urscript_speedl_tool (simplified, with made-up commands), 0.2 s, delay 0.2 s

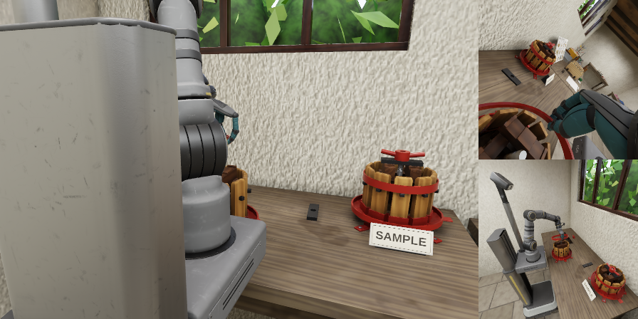R -31 170 853, 4 100 -2, 94 -4 -33, 0, tips 14 34 104, 19 43 104, 6 44 105. Base. Camera 444, 0 26 97, 100 0 0

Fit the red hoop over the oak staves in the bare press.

speedl(in_tool([-0.003, 0.021, 0.028, -0.02, 0.03, -0.01]), a=5)
rq_move(253)
set_thumb([0.000, 0.000, 0.000])
set_index([0.000, 0.000, 0.000])
set_middle([0.000, 0.000, 0.000])
set_base([0.000, 0.000, 0.00])
